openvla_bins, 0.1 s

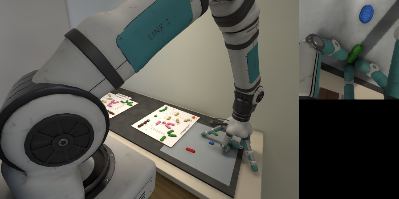R 337 204 637, -3 90 43, 84 -21 51, 20, tips 0 -18 133, 110 -36 131, 11 15 133, -11 15 133, -111 -36 131. Base. Camera 453, 3 -90 -43

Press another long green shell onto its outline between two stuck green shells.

128 128 128 128 128 128 22 128 130 128 127 128 129 127 126 128 129 126 128 128 128 128 128 128 128
